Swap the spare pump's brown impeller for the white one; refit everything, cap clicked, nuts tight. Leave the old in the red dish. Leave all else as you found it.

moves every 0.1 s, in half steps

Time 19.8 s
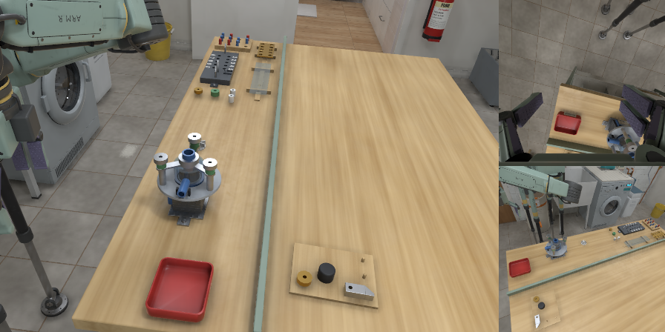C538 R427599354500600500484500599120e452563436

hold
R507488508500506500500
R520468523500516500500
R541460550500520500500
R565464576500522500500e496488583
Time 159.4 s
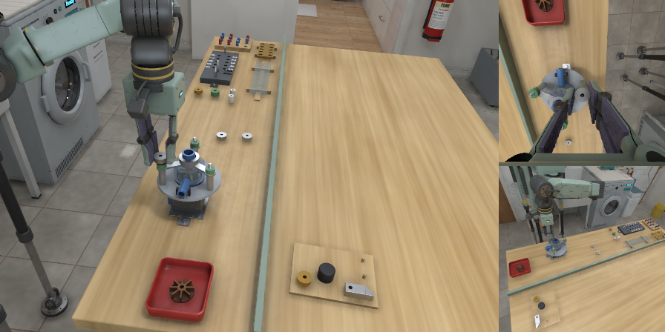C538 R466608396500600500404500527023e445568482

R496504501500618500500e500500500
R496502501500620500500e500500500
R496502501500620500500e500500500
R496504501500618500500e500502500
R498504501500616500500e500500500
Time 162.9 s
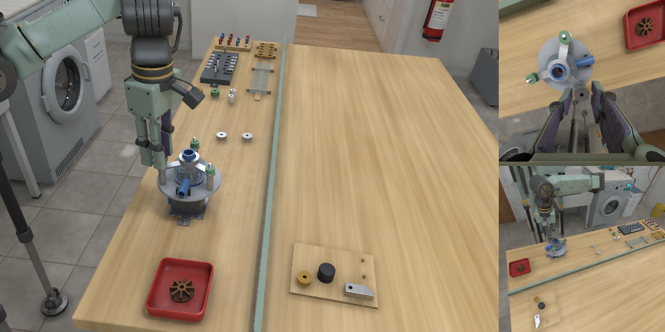C538 R466608396500600500473500404032e442559482

R500500500500384500500e500502500
R500500500500384500500e502502499
R500500500500384500500e502504499
R500500500500382500500e500498500
R500500500500392500468e497494499
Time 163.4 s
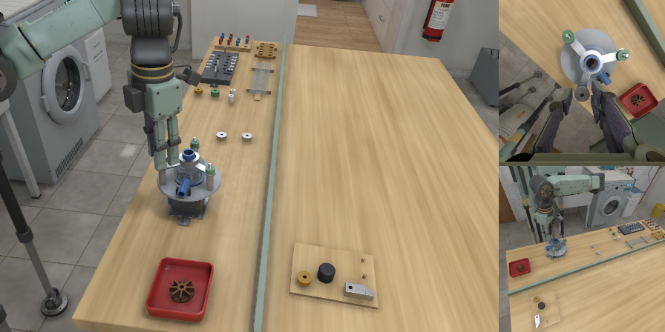C538 R466608396500600500572500431032e442560482

R500500500500434500500
R498500501500474500500
R500500500
R498500501501508502500
R498500501500550500500e514526498
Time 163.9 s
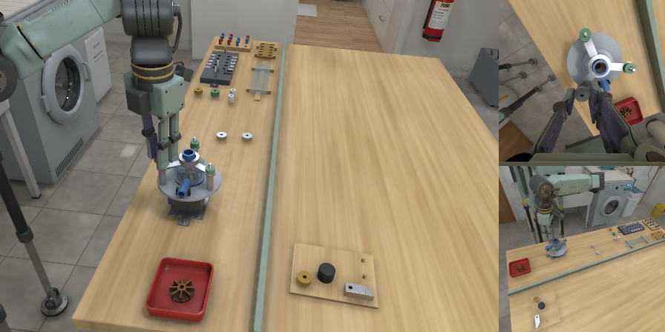C538 R466608396500600500581500441023e441559482

R498500501500596500500
R498500501500616500500
R498500501500620500500
R498500501500618500500e508518498
R498500501501618502500
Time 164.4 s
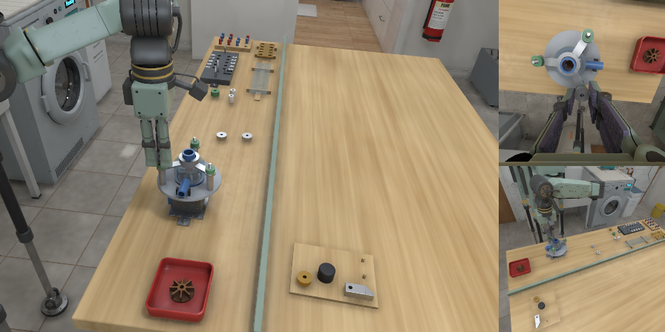C538 R466608396500600500488500401023e445568482

R498500501501620502500e500498500
R498500501500620500500
R498500501500618500500e498496501
R498500501500620500500e499500498
R498500501500620500500e496492501
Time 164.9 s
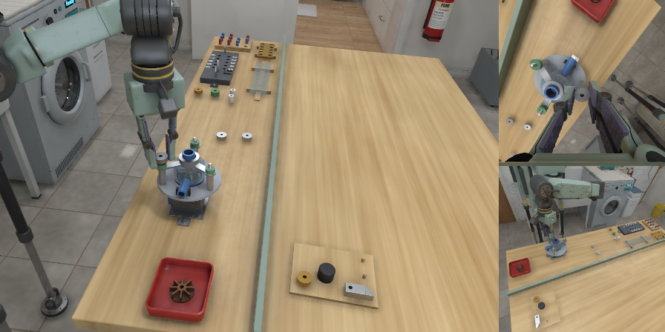C538 R466608396500600500406500466023e446569482

R498500501500620500500
R498500501500620500500e500498500
R498500501500618500500
R498500501502618499500e498494501
R498500501500620500500e496492501
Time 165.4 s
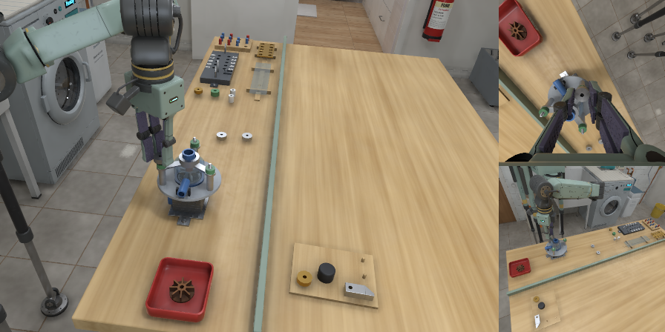C538 R466608396500600500428500569023e446569482

R498500501500620500500e496492501
R498500501500618500500e500502500
R498500501500618500500e498496501
R498500501500616500500e502504499
R498500501500616500500e501502502
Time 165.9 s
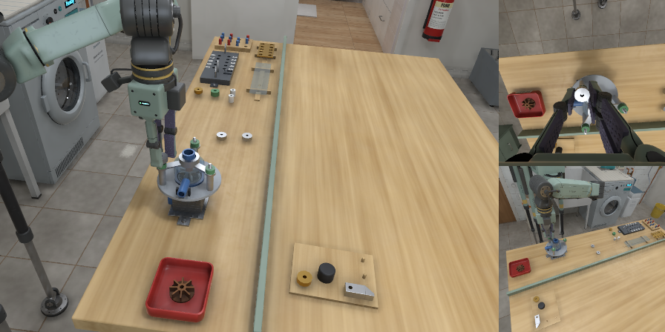C538 R466608396500600500530500595023e446568482

R498500501500618500500
R498500501500620500500e510524497
R500500500500612500500e501504502
R500500500500568500500
R500500500500524500500
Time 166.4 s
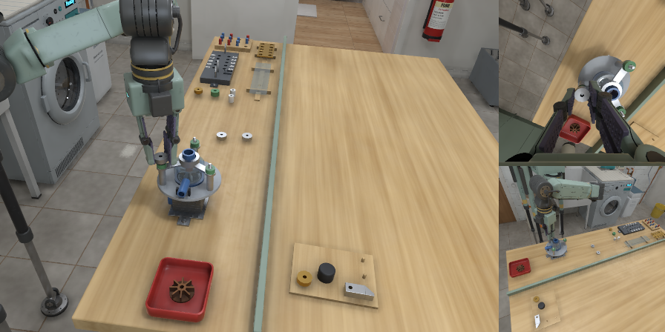C538 R466608396500600500592500540023e446570481

hold
hold
R500500500500500500510
R500500500500500500509
hold
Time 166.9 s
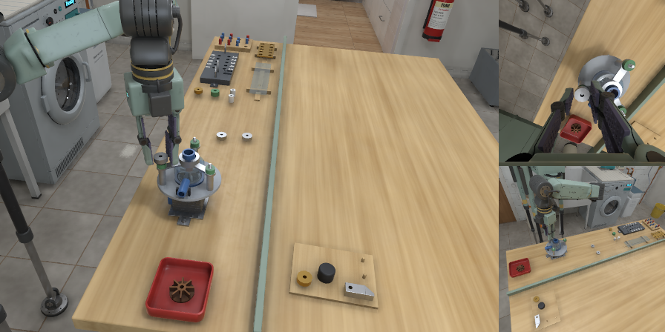C538 R466608396500600500592500539032e447570481

hold
R500500500500492500500
R500500500500450500500
R500500500500406500500e482462508
R500500500500388500500
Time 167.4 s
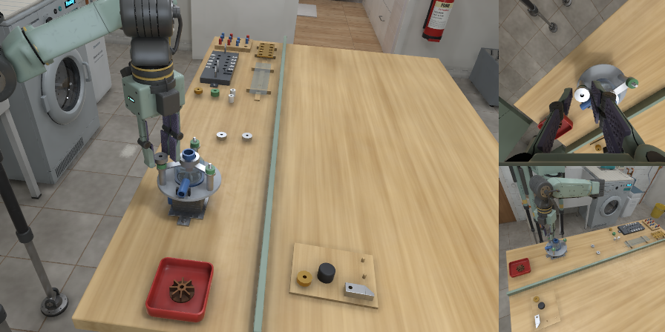C538 R466608396500600500564500577032e445566482

R500498500500384500500
R501498502500382500500e489476504
R500500500500382500500e492486502
R500502500500384500500e501502502
R500500500500382500500e496494501
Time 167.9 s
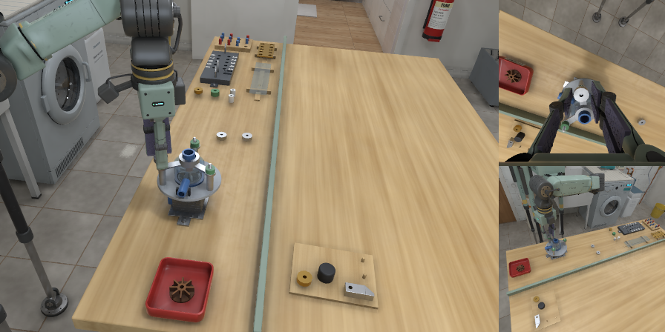C538 R466608396500600500460500592032e442560482

R500500500500382500500e500500500
R500500500500382500500e500500500
R499500498500382500500e500500500
R500500500500384500500e502504499
R500498500500380500500e499500503
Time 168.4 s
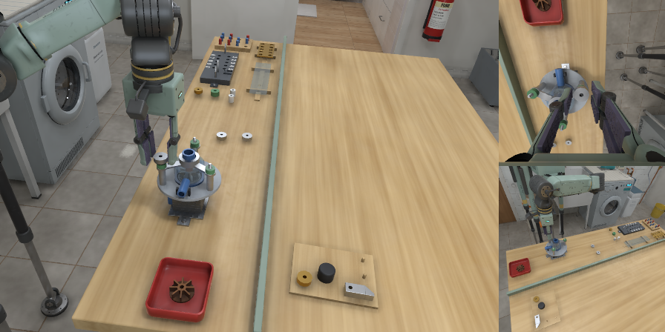C538 R466608396500600500400500506032e442560482

R500500500500382500500e503506501
R500500500500380500500e500500500
R500500500500382500500e500502500
R500500500500382500500e500502500
R500500500500382500500e500498500
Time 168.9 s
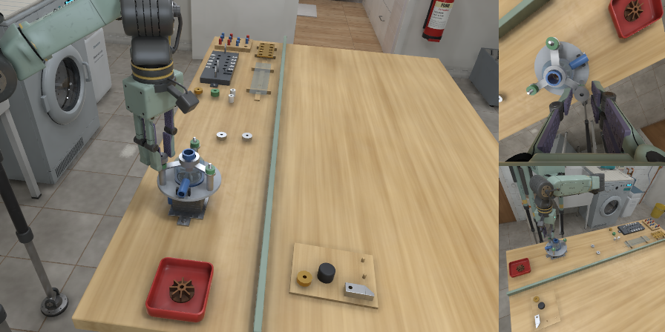C538 R466608396500600500450500413032e442560483

R500500500500384500500e497492499
R500500500500382500500e497494499
R500500500500384500500e502504499
R500500500500384500500e500498500
R498500501501380502500e502502499
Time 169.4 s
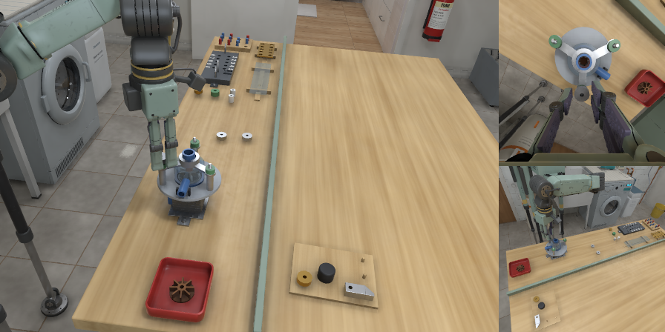C538 R466608396500600500556500417032e441559483

R498500501501382502500e497494499
R500500500500384500500e499498498
R500500500500390500468e496492499
R500500500500430500500
hold
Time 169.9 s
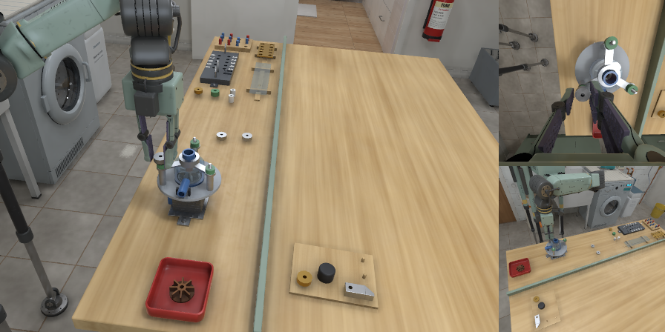C538 R466608396500600500599500488024e440558482

hold
R500500500500508500500
R500500500500550500500
R500500500500594500500
R500500500500614500500e524548496
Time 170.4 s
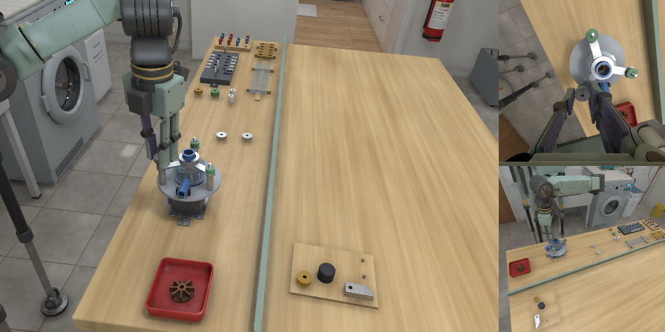C538 R466608396500600500583500444023e442561482

R500500500500618500500
R500500500500618500500
R500500500500616500500e506514498
R499500498500618500500e502506499
R497500499500616500500e500500500
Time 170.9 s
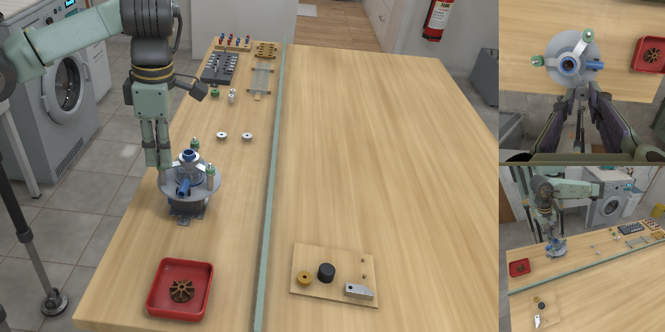C538 R466608396500600500488500401023e446569482

R497500499500618500500e502502499
R497500499500620500500e498494501
R497500499500620500500e500502500
R497500499500620500500e498496501
R497500499500618500500e502504499
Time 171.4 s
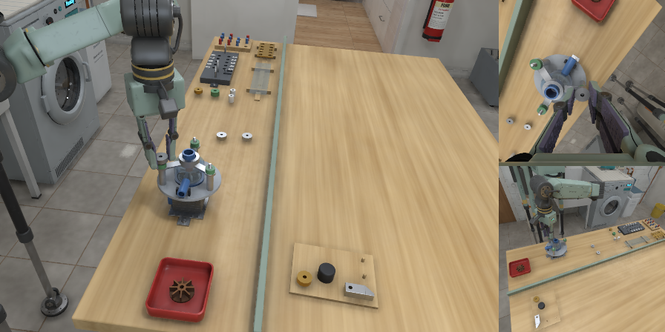C538 R466608396500600500406500467023e446569482

R498500501500618500500e498496501
R496500501500618500500e496492501
R496500501500620500500e498496501
R496500501500620500500e498496501
R496500501500616500500e498496501
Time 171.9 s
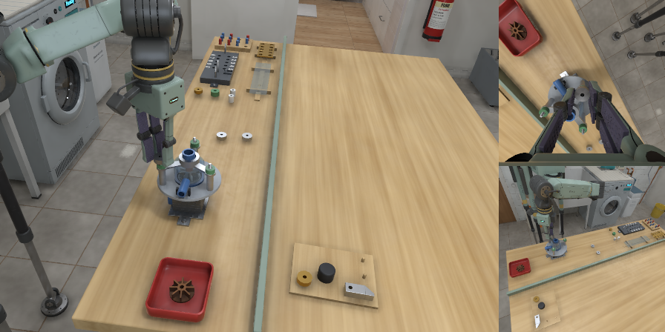C538 R466608396500600500428500569023e446568482

R496500501500618500500e500500500
R496500501500618500500e500502500
R498500501500618500500e500500500
R499500503500618500500e500500500
R499500503500616500500e499500503
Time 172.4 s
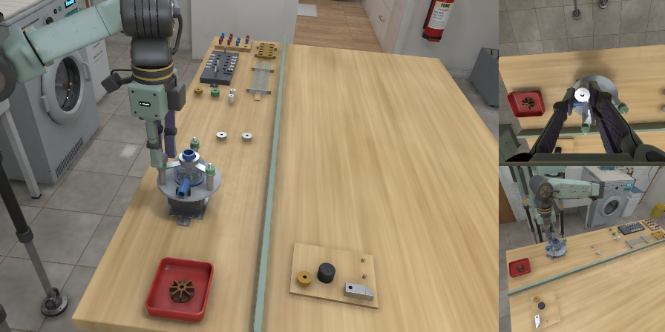C538 R466608396500600500530500595023e446568482

R499500503500620500500e499500503
R499500503500616500500
R499500503500608500500
R501500502500570500500
R501500502500524500500
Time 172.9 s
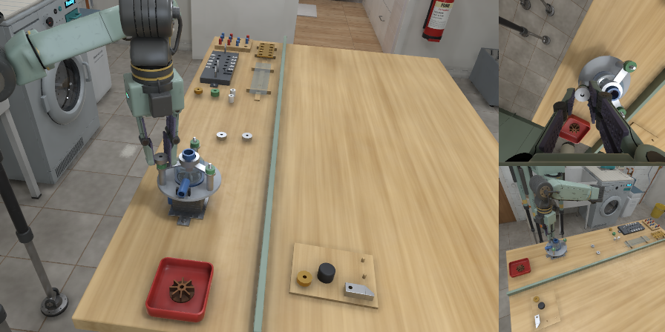C538 R466608396500600500591500541023e447573481

hold
R501500502500500500500
R501500502500500500510
R500500500500500500509
hold
